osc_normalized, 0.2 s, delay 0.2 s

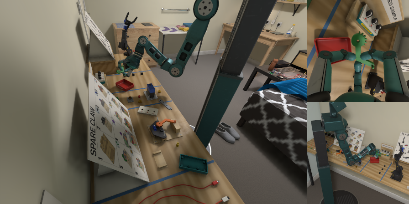R 519 87 103, 68 12 -72, 55 -73 40, 14, tips 0 -15 135, 14 8 136, -13 8 136. Base. Camera 13 814 565, 27 -72 -64, -92 -38 5

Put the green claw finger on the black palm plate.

[-0.131, 0.121, 0.017, -0.288, -0.193, 0.324, 1.00, 0.000, 0.000, 0.000, 0.000, 0.000, 0.000, 0.000, 0.000, 0.000, 0.000, 0.000, 0.000]
